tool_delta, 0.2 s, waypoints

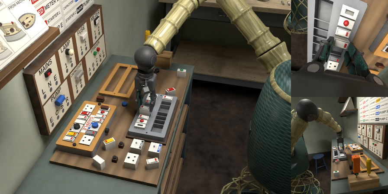R -5 861 1052, 0 100 0, -96 0 27, 43. Camera 965, 0 62 79, 100 1 0

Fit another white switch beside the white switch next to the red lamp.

R500500501500500500487
